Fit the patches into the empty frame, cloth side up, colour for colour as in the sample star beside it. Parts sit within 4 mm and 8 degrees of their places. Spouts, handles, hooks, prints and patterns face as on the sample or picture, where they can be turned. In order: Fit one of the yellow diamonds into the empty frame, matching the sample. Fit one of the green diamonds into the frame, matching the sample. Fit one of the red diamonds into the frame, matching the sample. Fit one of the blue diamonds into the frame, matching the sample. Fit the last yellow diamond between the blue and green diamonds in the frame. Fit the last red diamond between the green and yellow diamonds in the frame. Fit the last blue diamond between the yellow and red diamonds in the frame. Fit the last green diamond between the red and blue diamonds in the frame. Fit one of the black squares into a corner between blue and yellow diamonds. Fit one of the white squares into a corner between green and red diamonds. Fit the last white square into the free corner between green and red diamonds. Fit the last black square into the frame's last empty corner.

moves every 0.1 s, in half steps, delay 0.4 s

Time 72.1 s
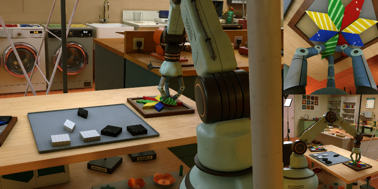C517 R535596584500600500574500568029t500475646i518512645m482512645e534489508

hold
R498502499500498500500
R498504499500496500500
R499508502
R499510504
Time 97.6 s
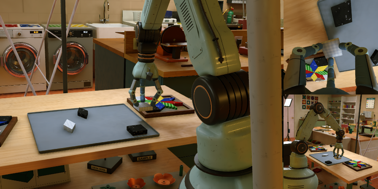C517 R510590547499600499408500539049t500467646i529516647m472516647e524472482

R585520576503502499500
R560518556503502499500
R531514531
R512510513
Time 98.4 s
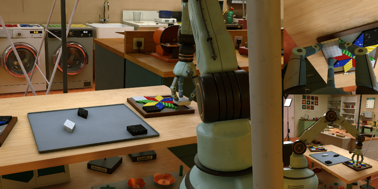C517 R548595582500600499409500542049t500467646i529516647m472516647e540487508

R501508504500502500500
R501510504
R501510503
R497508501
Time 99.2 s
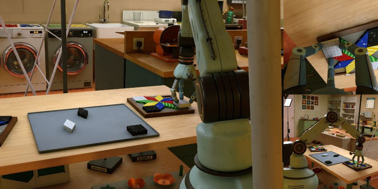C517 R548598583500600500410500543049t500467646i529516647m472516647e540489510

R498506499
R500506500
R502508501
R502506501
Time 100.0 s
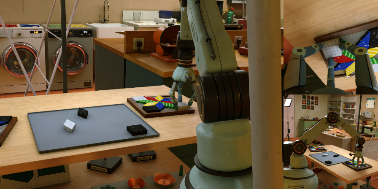C517 R547601583500600500409500543049t500467646i529516647m472516647e540490511

Rt500497500i502501500m498501500
Rt500494500i505503500m494503500
Rt500494500m493503500
Rm495502500
Rm498501500
hold
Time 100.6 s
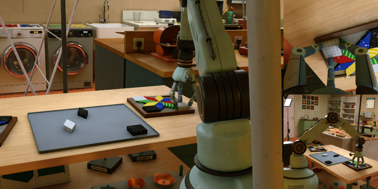C517 R547601583500600500410500543050t500467646i529517646m472516646e540490511

hold
R500494500
R499486497t500499500i501501500m499501500
R493478491
R483472477
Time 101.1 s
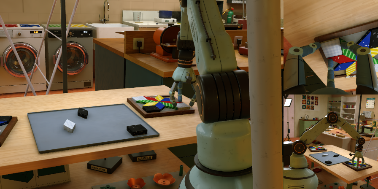C517 R547601583500600500410500543062t500461646i533519646m466519647e540490511

R464468453500498500500
R446472427
R430478406500496500500
R425486396
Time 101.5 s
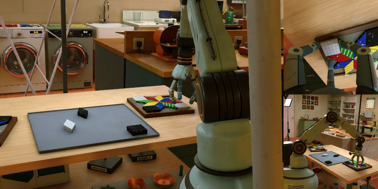C517 R546597582500600500410500543063t500460646i534520646m466520646e540489510

R422494393498496499500
R421500390
R422510393497496501500
R422516393
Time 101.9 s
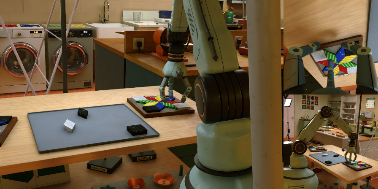C517 R534592565500600501409500541064t500460646i534520646m465520646e534479497

R423522395497498501500
R429526404498496499500
R444526426
R461522450499498502500
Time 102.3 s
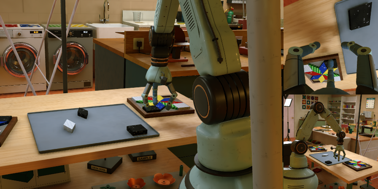C517 R517593541500600501408500538064t500460646i534520646m465520646e527471481

R480516473
R493510491
hold
hold
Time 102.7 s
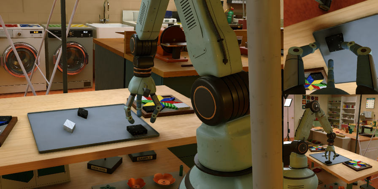C517 R502599521501600501407500536064t500460646i534520646m465520646e521468470

hold
R501504503
R501510504
R501512504
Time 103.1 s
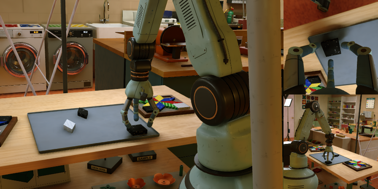C517 R501600520500600500407500536064t500460646i534520646m465520646e521469471

R499514502
R500512500
R500508500t500505500i495497500m505497500
Rt500511500i490494500m510494500
Rt500511500i490494500m510494500
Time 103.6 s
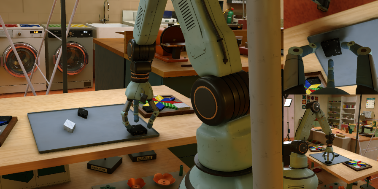C517 R501602521500600500407500536064t500460646i534520646m465520646e520470472

Rt500500499i500499500m501499500
Rt500503499i494497498m506497498
Rt500506498i491495497m509495497
hold
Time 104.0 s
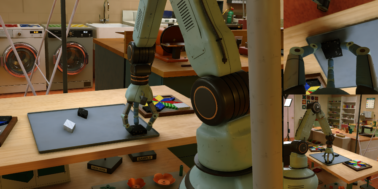C517 R501604521500600500407500536055t500464646i531518646m469518647e519470474

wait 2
R501494498
R501486498
R501472503500502500500
R504460508500506500500
R509456527500524500500
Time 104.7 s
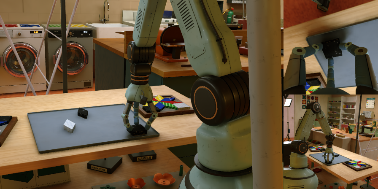C517 R501603521500600500407500536050t500468646i529517647m471517647e519470474

R516460549500548500500
R525468577498574499500
R533478597498592499500
R537490607501602498500
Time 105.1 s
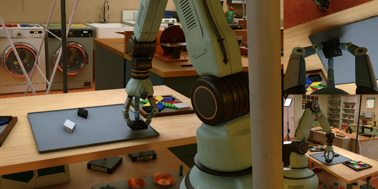C517 R502598521500600500407500538050t500468646i529517647m472516647e522468470

R538498612501606498500
R538502612501608498500
R539502610503608499500
R539500610503606499500
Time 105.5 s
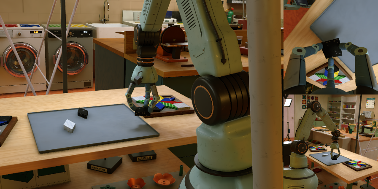C517 R507590536500600499438500578050t500468646i529517647m472516647e524469475

R539500610503606499500
R537502609501606498500
R537504609501606498500
R537508607503604499500
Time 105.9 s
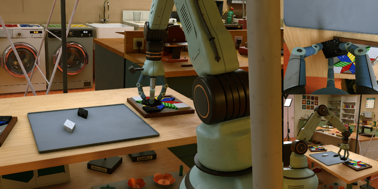C517 R515590561500600499514501599050t500468646i529517647m472516647e526477492

R537512607503604499500
R535516607503604499500
R534518604501600498500
R527518582501578498500
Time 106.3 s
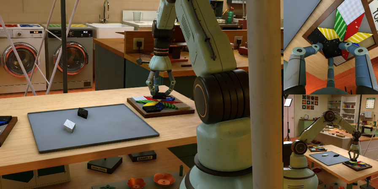C517 R523590585500600499581501558050t500468646i529517647m472516647e530490508

R517518557503556499500
R508512531503532499500
R503508514503512499500
hold
